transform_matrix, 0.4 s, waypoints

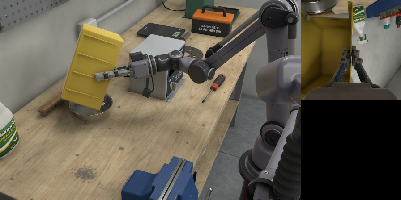R 535 30 1086, 80 58 -14, -53 80 27, 2. Camera 40 770 1599, 33 -75 -56, -91 -42 2
matrix: -0.270 -0.533 0.802 0.535 0.136 0.804 0.579 0.030 -0.953 0.265 -0.144 1.086; gripper: 0.002

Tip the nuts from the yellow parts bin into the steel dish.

matrix: -0.168 -0.536 0.827 0.524 0.206 0.801 0.562 0.025 -0.964 0.265 -0.024 1.082; gripper: 0.000
